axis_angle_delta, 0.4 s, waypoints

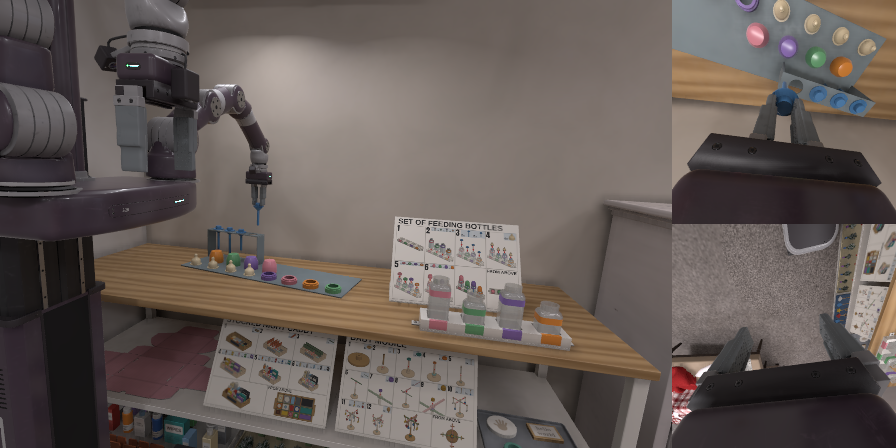R 330 -246 440, 0 0 -100, 0 100 0, 94. L 94 709 270, 0 1 -100, -100 10 0, 23. Base. Camera 635 -688 455, -15 97 -17, 99 16 5

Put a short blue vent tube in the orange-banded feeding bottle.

right position: 0.1 0.0 0.0; rotation: 0.67 0.74 0.00 0.1
left position: 11.5 -9.3 4.7; rotation: -1.00 -0.07 -0.03 0.4; gripper: 2.1
base: 0.0 0.0 0.0
